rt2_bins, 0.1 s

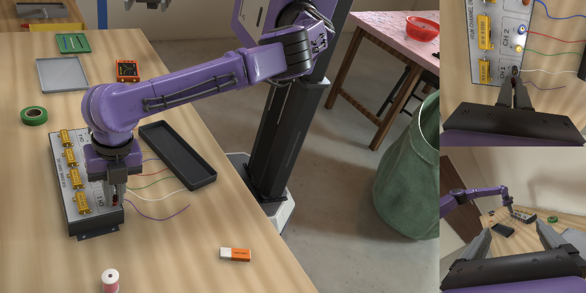R 445 -47 225, 32 94 -7, 93 -33 -15, 94. L 577 531 63, 0 0 -100, -99 -12 0, 11. Camera 605 1040 630, -32 -71 -63, -95 28 16

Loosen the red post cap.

0 128 128 128 128 128 128 0 128 128 128 128 128 154 254
